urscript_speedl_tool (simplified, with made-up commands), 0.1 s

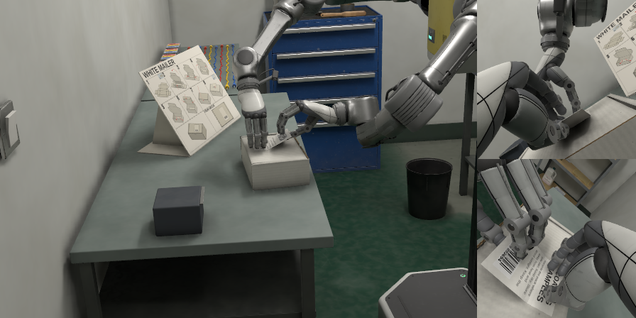R 22 608 1750, 0 100 -1, 10 -1 -99, 23, tips 15 31 134, 25 71 136, 6 71 135, -11 71 132. L 96 589 1760, -76 65 -3, 65 76 3, 12, tips 16 -36 134, 24 -64 135, 7 -64 135, -11 -64 131. Base. Camera 1580, -2 35 94, 100 6 0

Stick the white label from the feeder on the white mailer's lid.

right: speedl(in_tool([0.000, 0.000, 0.000, 0.00, 0.00, 0.00]), a=5)
right: rq_move(197)
right: set_thumb([0.000, 0.000, 0.000])
right: set_index([0.000, 0.000, 0.000])
right: set_middle([0.000, 0.000, 0.000])
right: set_ring([0.000, 0.000, 0.000])
left: speedl(in_tool([0.001, 0.008, 0.002, -0.48, 0.07, 0.15]), a=5)
left: rq_move(213)
left: set_thumb([0.000, 0.000, 0.000])
left: set_index([0.000, 0.000, 0.000])
left: set_middle([0.000, 0.000, 0.000])
left: set_ring([0.000, 0.000, 0.000])
set_base([0.000, 0.000, 0.00])
